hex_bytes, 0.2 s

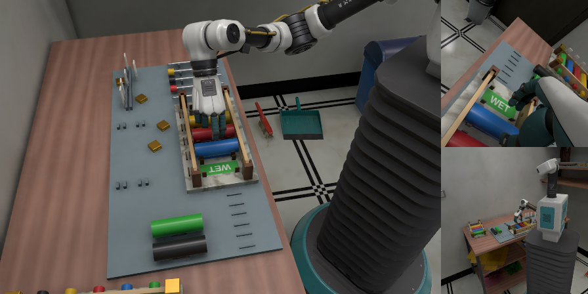R -19 667 697, -1 100 7, 18 7 -98, 43, tips 15 18 125, 24 75 126, 7 76 126, -10 40 66, -22 39 59. Base. Camera 1621, -1 73 68, 100 1 0

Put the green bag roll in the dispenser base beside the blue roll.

82580B7E98047F78018E280080080080080080080080080080080080080080080082D792847
